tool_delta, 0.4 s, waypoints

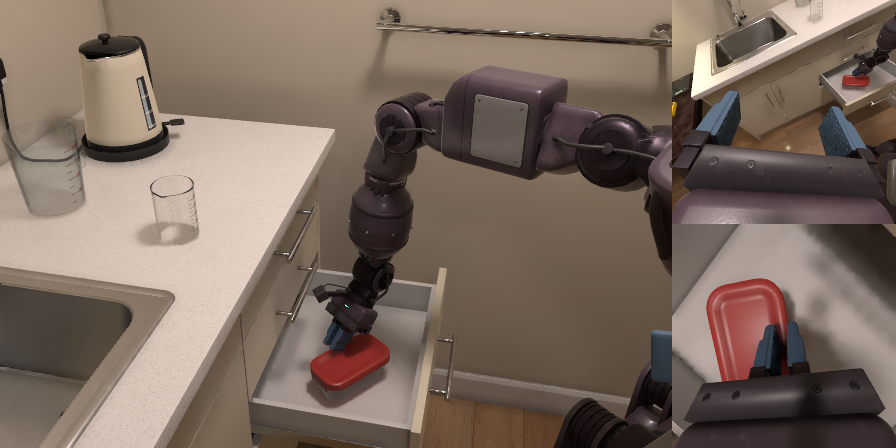R -5 974 1098, -46 82 -34, -62 -3 78, 11. L 283 384 428, -82 29 49, 57 41 71, 94. Camera 1536, 0 53 85, 100 0 0

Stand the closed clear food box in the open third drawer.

R501499501500500500515 L501500499500500500500
